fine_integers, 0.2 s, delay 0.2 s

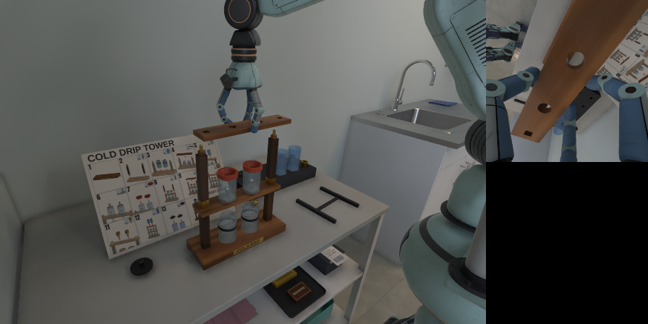R 436 327 372, -1 -1 -100, 100 2 -1, 58, tips 0 -46 147, 26 20 145, -25 20 145. Base. Camera -106 705 568, 74 -52 -42, -57 -82 3
43583,32749,37173,21960,22440,-189,5829,0,-4633,14666,2567,2026,14478,-2527,2027,14492,0,0,0

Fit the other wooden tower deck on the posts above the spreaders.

44248,33824,36564,22031,22405,41,4380,0,-2890,14351,1878,1032,14182,-1838,1031,14195,-1,-12,0
